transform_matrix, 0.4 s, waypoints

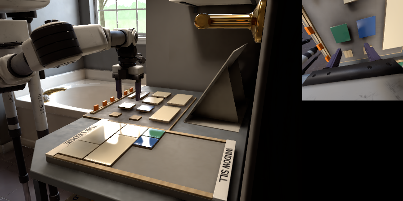R 482 325 76, -1 0 -100, 98 21 -1, 70. Base. Camera 1070 -339 339, -56 77 -30, 81 58 0
matrix: -0.215 0.977 -0.005 0.482 0.977 0.215 -0.002 0.325 -0.001 -0.005 -1.000 0.076; gripper: 0.070
base: 0.000 0.000 0.000

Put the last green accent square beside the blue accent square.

matrix: -0.214 0.977 -0.004 0.443 0.977 0.214 0.002 0.358 0.003 -0.004 -1.000 0.057; gripper: 0.073
